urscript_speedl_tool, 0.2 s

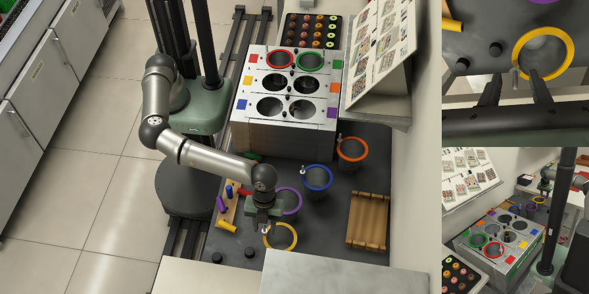R -12 1344 681, -4 98 -20, 98 0 -22, 40. Base. Camera 1501, -9 80 60, 99 11 0

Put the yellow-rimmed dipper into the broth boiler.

speedl(in_tool([0.000, 0.000, 0.000, 0.00, 0.00, 0.00]), a=5)
rq_move(255)
set_base([0.000, 0.000, 0.00])
